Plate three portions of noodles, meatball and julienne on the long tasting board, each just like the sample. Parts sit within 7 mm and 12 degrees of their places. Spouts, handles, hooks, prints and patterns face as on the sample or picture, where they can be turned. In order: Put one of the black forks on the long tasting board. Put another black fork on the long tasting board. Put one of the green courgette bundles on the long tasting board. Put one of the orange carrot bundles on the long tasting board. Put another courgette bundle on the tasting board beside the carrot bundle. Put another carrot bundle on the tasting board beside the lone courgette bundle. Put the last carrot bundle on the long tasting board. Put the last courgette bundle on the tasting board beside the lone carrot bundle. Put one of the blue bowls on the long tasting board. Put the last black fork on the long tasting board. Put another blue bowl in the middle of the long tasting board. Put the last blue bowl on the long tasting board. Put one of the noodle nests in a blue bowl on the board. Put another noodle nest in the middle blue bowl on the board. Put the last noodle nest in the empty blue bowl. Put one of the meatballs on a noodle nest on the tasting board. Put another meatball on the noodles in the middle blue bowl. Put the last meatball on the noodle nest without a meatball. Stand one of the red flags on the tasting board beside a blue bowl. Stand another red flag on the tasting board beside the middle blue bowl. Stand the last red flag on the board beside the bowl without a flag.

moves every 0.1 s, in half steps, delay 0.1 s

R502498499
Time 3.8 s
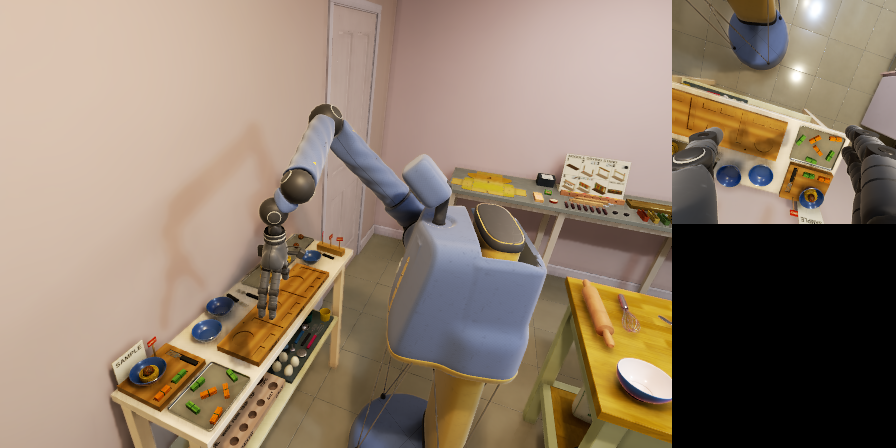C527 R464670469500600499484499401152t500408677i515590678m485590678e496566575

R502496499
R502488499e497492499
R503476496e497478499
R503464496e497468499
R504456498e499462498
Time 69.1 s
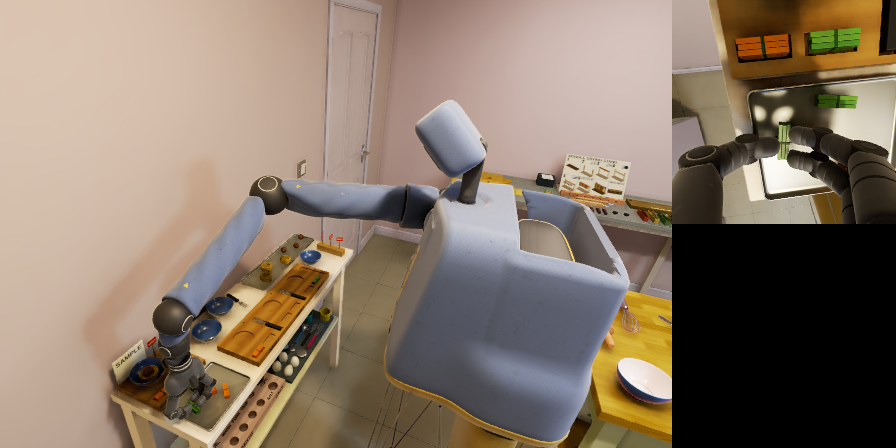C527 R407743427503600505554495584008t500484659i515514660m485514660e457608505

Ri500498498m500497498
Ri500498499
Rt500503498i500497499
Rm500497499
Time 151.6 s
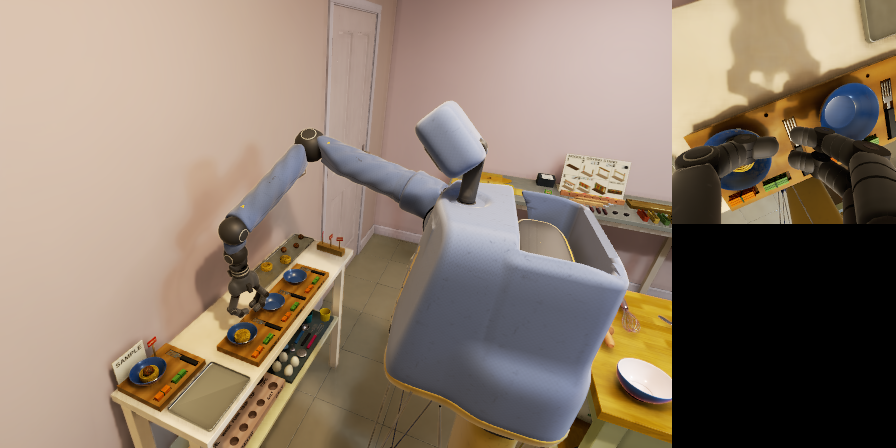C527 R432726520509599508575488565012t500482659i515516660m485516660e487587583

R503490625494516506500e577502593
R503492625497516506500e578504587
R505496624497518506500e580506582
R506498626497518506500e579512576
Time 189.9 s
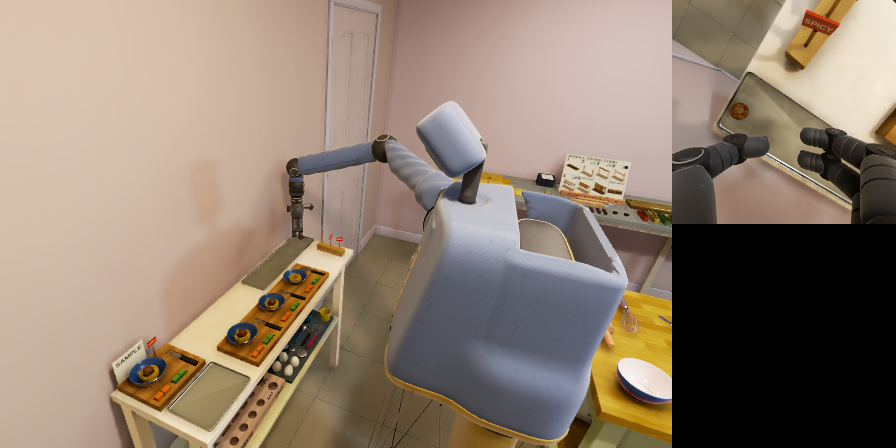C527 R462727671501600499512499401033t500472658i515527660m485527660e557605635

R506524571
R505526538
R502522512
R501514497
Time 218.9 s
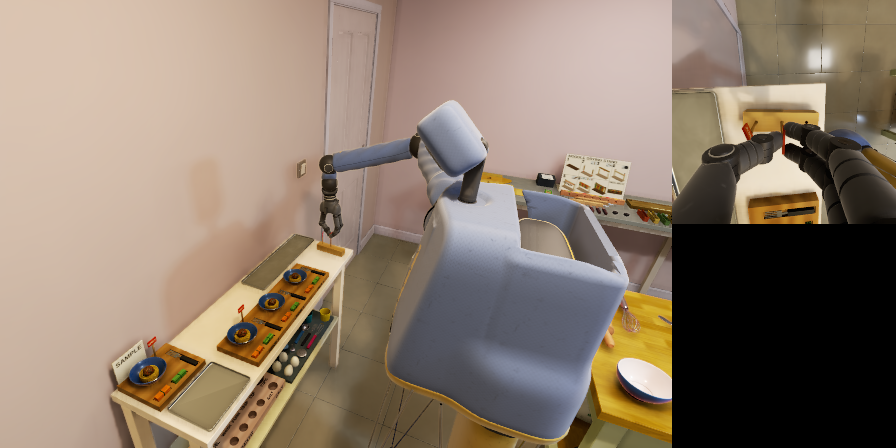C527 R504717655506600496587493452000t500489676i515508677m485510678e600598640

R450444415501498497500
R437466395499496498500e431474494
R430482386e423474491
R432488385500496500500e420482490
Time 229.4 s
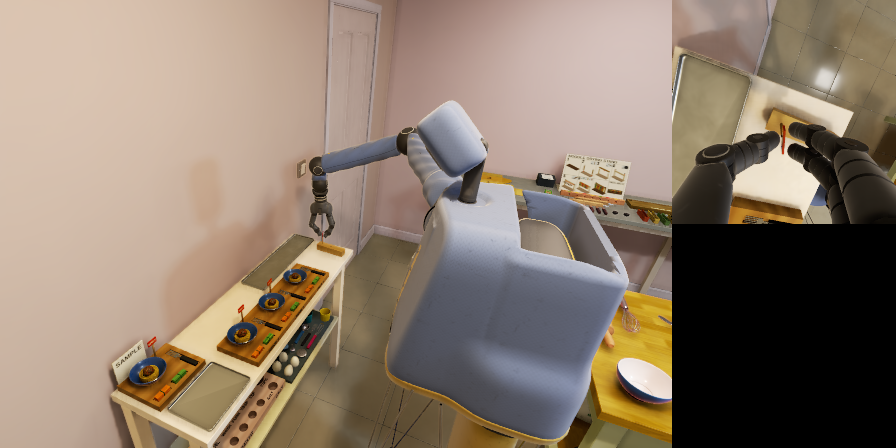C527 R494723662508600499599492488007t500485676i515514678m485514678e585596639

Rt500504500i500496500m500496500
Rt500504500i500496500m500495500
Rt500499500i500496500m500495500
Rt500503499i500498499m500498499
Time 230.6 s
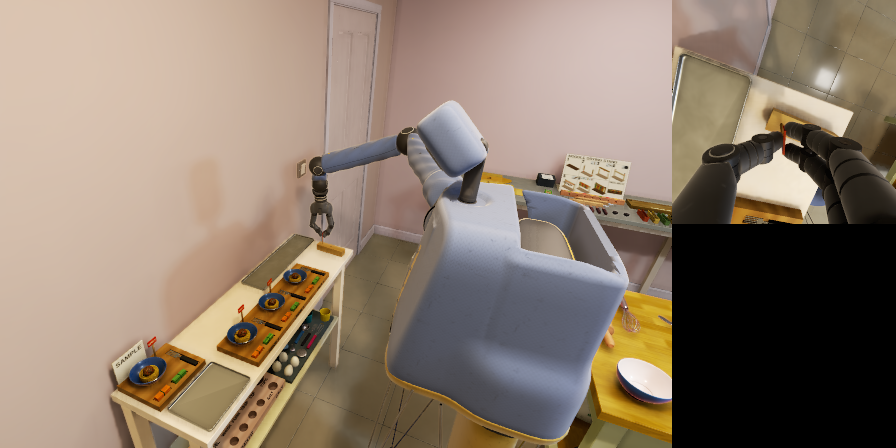C527 R494723662508600499599492488000t500489676i515509678m485509677e585596639

R501468497
R494446485501502502500
R486430465500506500500e495474496
R469432437500508500500e478470493
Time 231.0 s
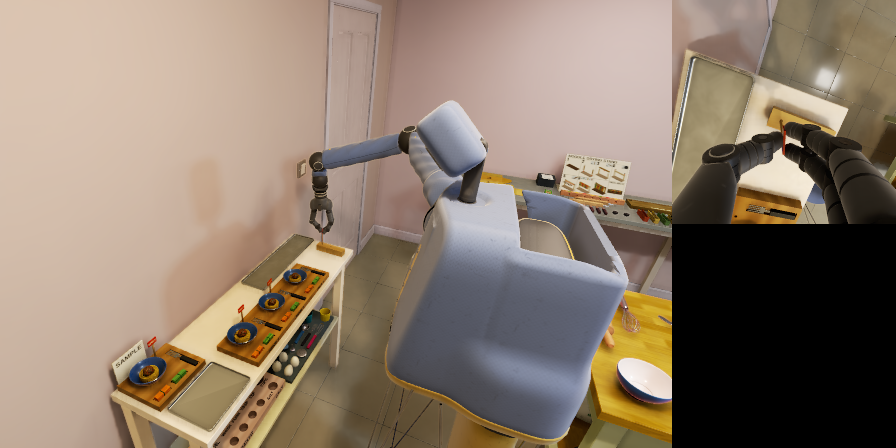C527 R492713659507600499599493486000t500489676i515509678m485509677e587592639

R452452406500512500500e460478492
R442476388499514498500e445484491
R439490385499516498500e435488489
R439496385497516499500e430494488
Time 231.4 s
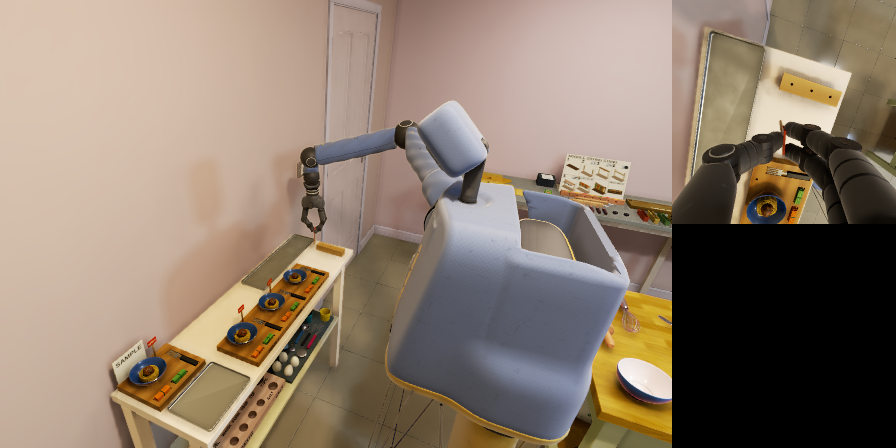C527 R480707637507600499597493477000t500489676i515509678m485509677e577587637

R442500383498516501500e432498487
R442502383498516501500e428498484
R444508387500514500500
R448516403498512501500
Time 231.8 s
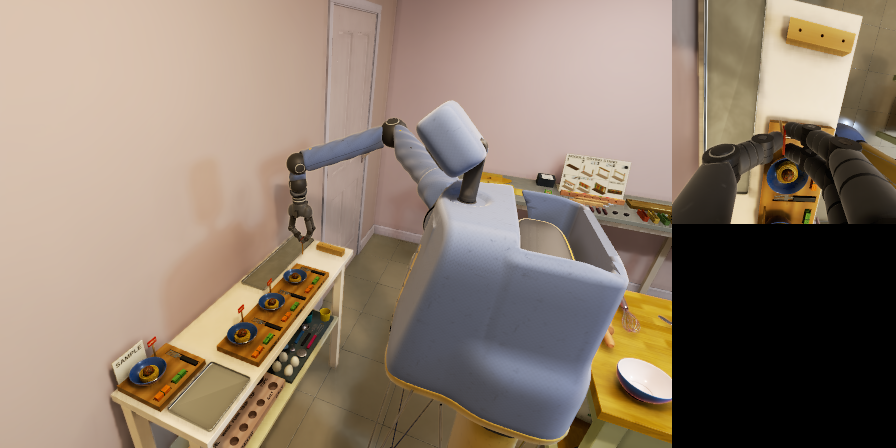C527 R468708613507600498594493466000t500489676i515509678m485509677e562586633

R462528425498510501500
R477530453498508501500
R492528477
R501518493
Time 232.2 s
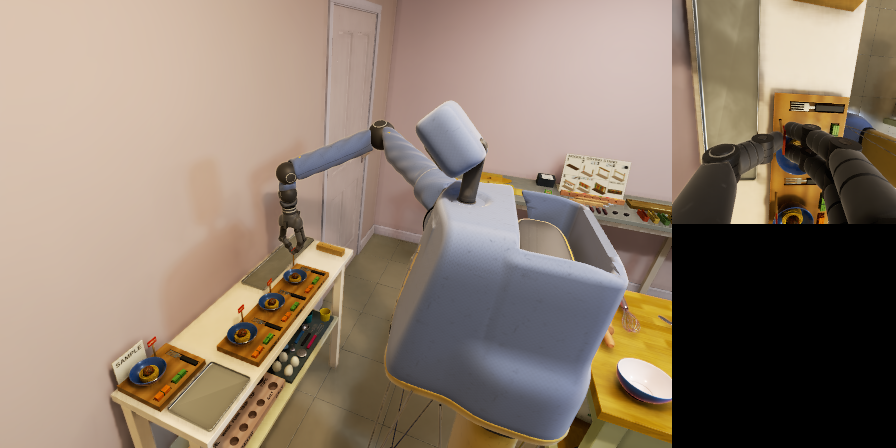C527 R462714603507600497592492461000t500489676i515509678m485509677e553589631

R502508499
R501500497
R500500496
R501498497e497500499
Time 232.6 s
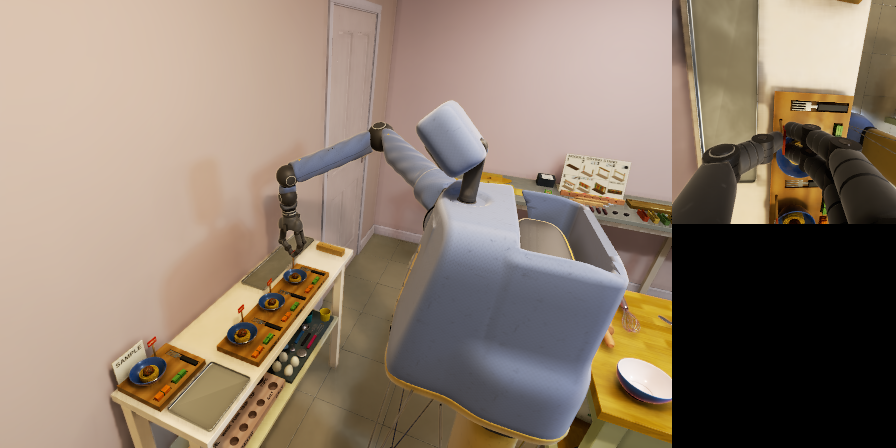C527 R462716602507600497592492461000t500489676i515509678m485509677e553590632

Re500498500
hold
hold
R501498497
R502500499
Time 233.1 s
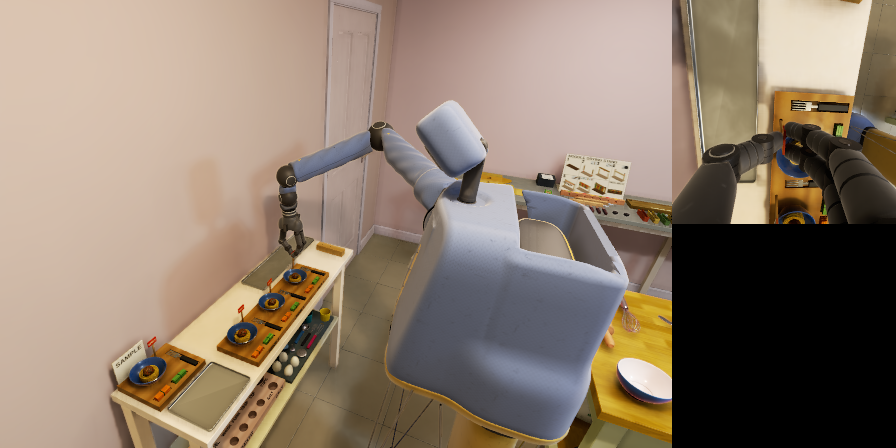C527 R462716603507600497592492461000t500489676i515509678m485509677e553590631

R502502499499502498500
R504504498
R503506496
R501508497
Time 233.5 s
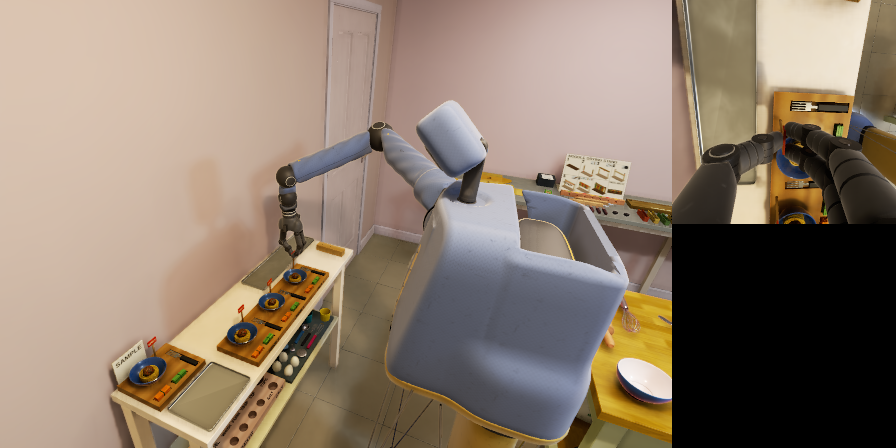C527 R462717603508600496591491460000t500489676i515509678m485509677e552590631

R501508497
R501508497
R503508496
R503508496
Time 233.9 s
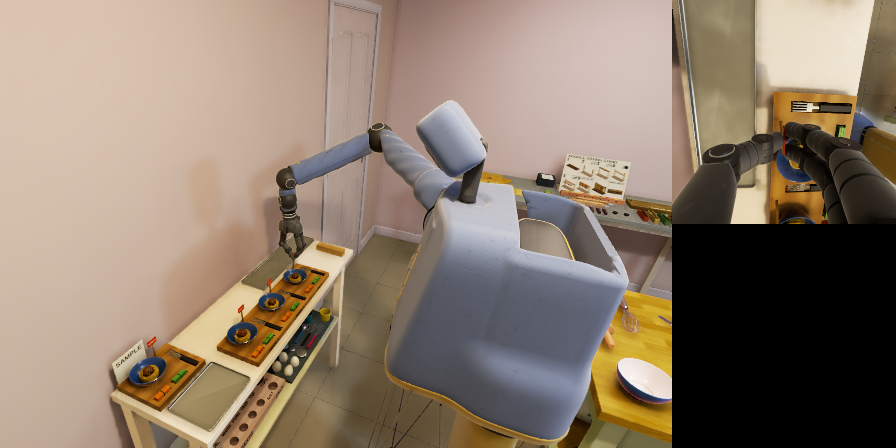C527 R462720603508600496591491460000t500489676i515509678m485509677e552592631

R502506499
R502506499
R501508497
R501508497
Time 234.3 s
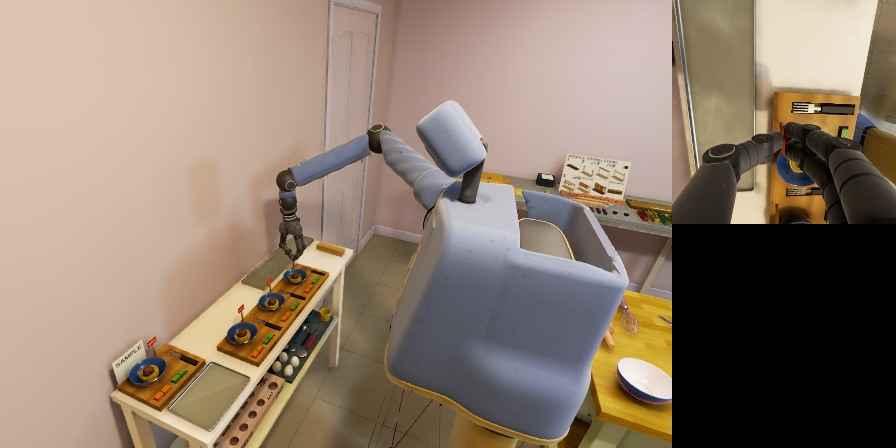C527 R462722603508600496591491460000t500489676i515509678m485509677e551593631

R501504497
R503496496
hold
hold
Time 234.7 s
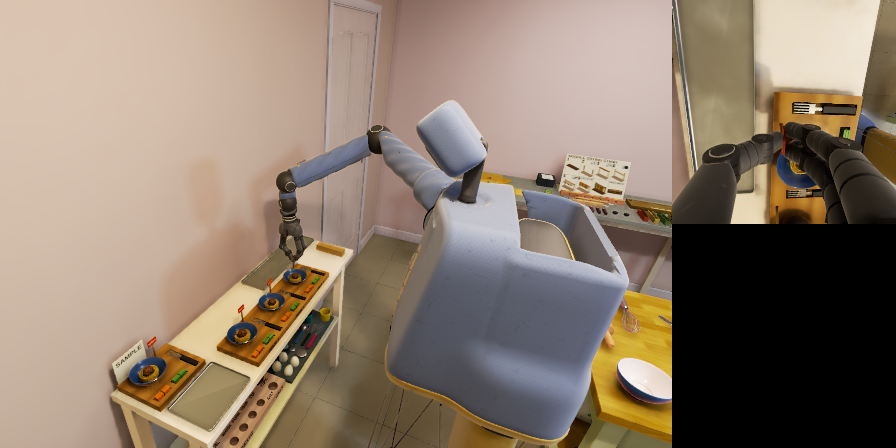C527 R462723603508600496591491460000t500489676i515509678m485509677e551593632

hold
Rt500513494i500489495
hold
Rt500510496i500491496m500492497
Rt500503499i500497499m500497499
Rt500499500i500501500m500501500
Rt500498500i500502500m500502500
Rt500497500i500503500m500503500
R501498497t500496500i500504500m500504500
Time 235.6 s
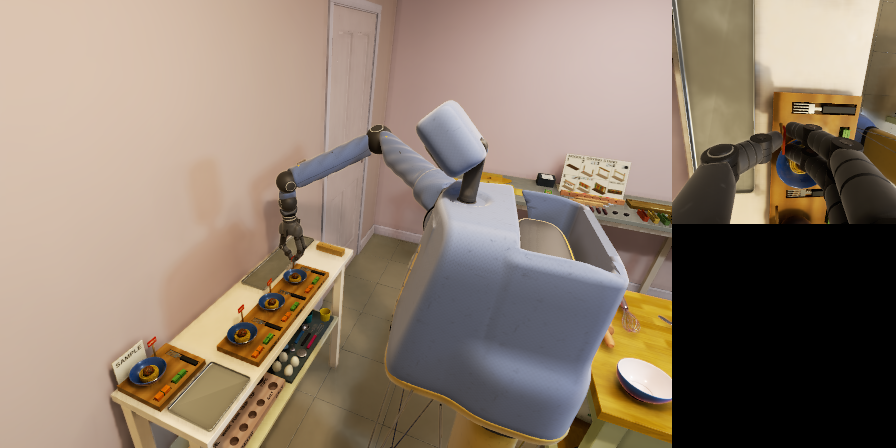C527 R462723603508600496591491460003t500486676i515511678m485512678e551593632

Rt500495500i500506500m500505500
hold
Rm500503500
hold
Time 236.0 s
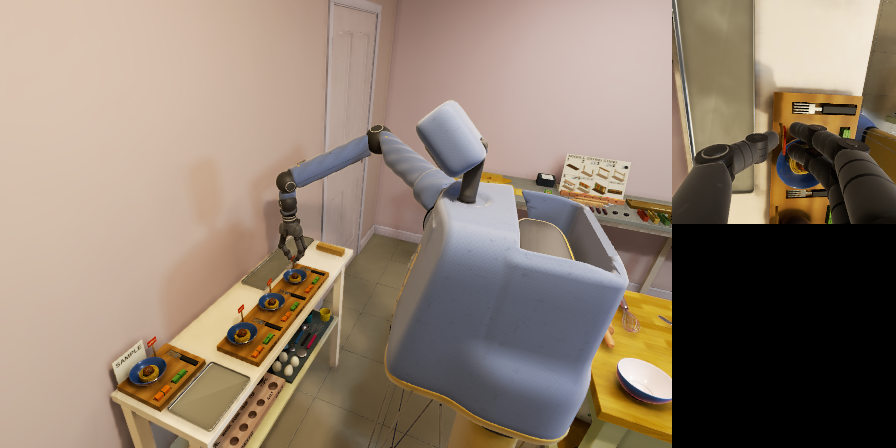C527 R462723603508600496591491460012t500482676i515517678m485516678e551593631

hold
hold
hold
R501480497
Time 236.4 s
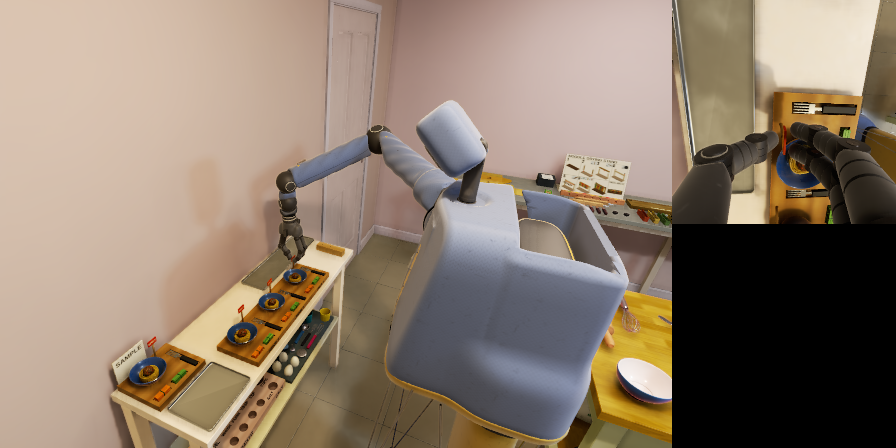C527 R462723603508600496591491460013t500481676i515517678m485517678e551593631

R503458496
R512430493
R524410490499500503500t500495500i500505500m500505500
R548402479500500504500t500487500i500513500m500513500e563466512
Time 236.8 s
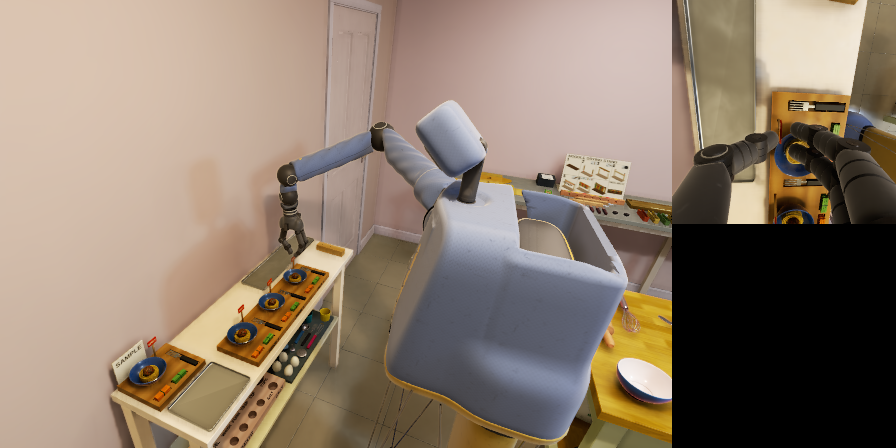C527 R464710602506600496591493460015t500480676i515518678m485518678e557588633

R568408470503500505500t500483500i500517500m500517500e578470515
R577416466503500505500e583478515
R577428466503500505500e579486512
R564442471502500504500e563470503
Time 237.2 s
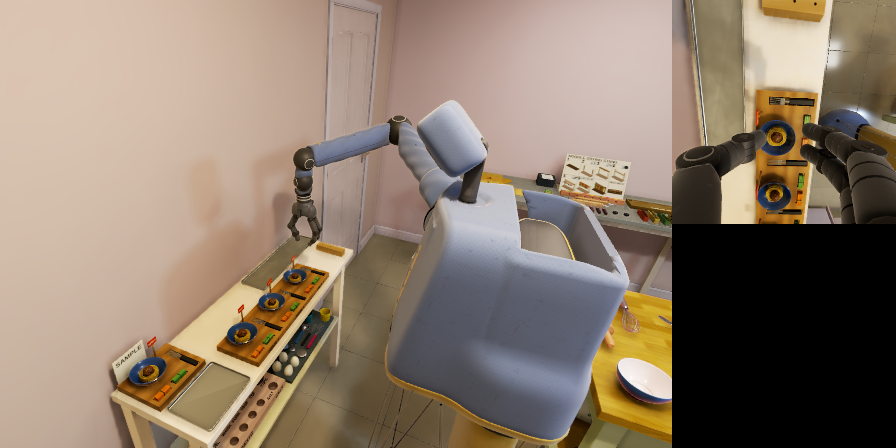C527 R479692596501600499592499460048t500464676i515534678m485534678e575583636

R550456478501500502500e549468499
R532468483e529482498
R519482490e517500502
R511490494502500499500
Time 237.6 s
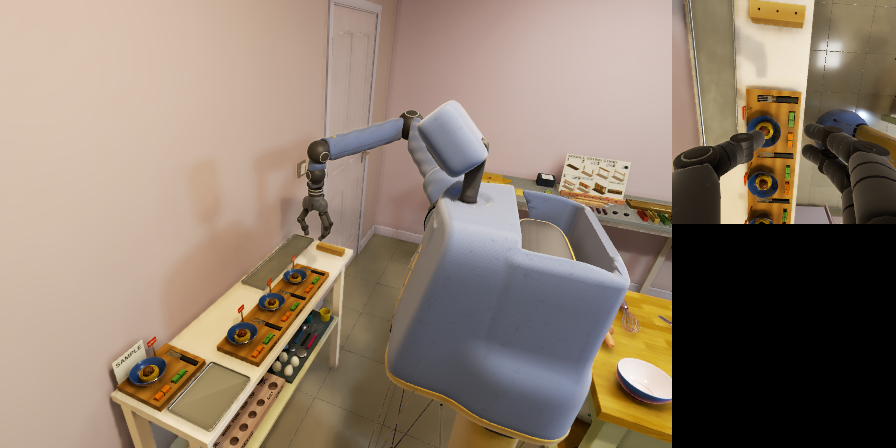C527 R487686592500600499592500460049t500463676i515535678m485535678e583578635

R507494496
R504494495500500500500
hold
hold
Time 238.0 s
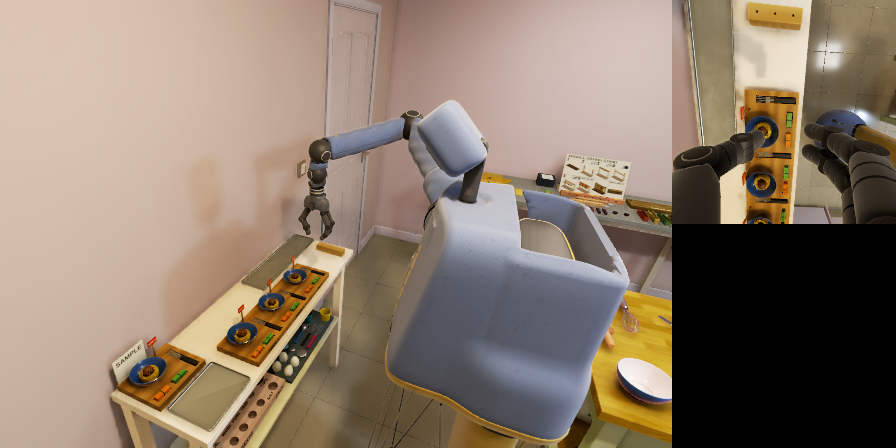C527 R488685592500600500592500460049t500463676i515535678m485535678e584578636

hold
hold
hold
hold
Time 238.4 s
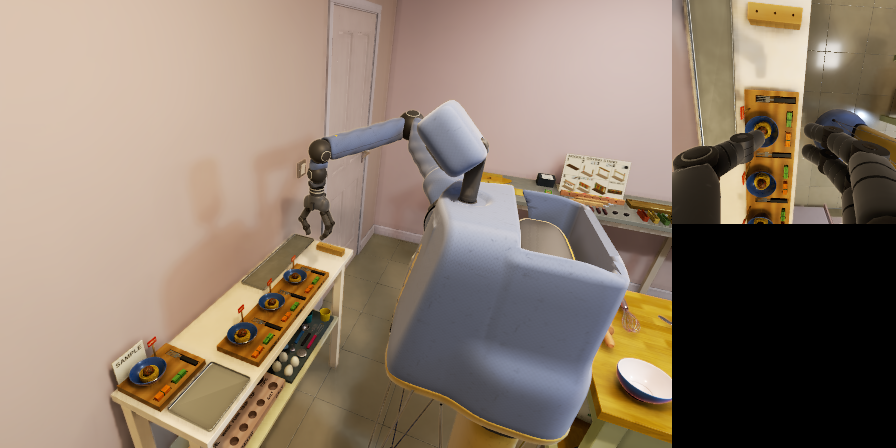C527 R487685592500600500592500460049t500463676i515535678m485535678e583578636

hold
hold
hold
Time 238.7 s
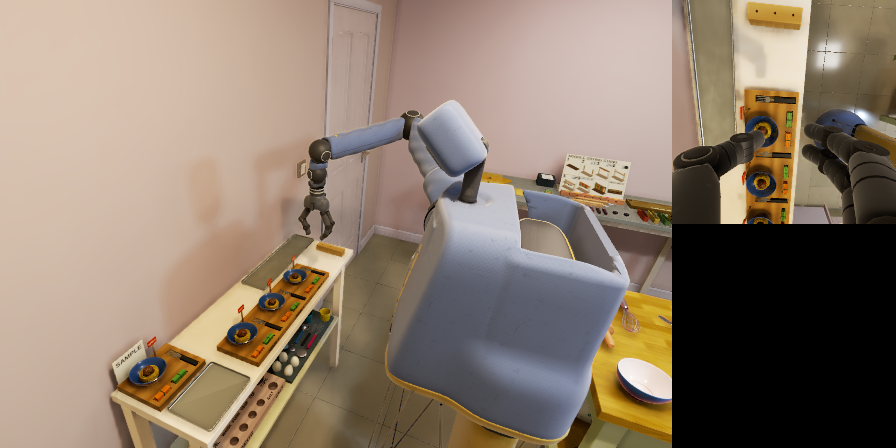C527 R487685592500600500592500460049t500463676i515535678m485535678e583578636

hold
hold
hold
hold
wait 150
done
